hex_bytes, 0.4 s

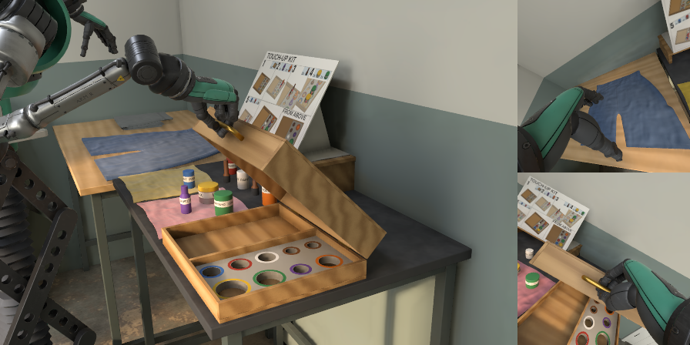R -79 219 930, 12 93 36, 82 -30 48, 0, tips 16 46 122, 23 54 125, 5 43 121, -10 43 56, -22 42 50. L -536 126 1724, 0 100 0, -67 0 -74, 96, tips 15 12 123, 21 -106 124, 4 -106 125, -13 -107 122, -28 -104 102. Base. Camera 509, -1 31 95, 100 3 0

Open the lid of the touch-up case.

807A8772B7A77EC7F9FFF800800800800800800800800800800800800800800800800800800800800800000800800800800800800800800800800800800800800800800800800
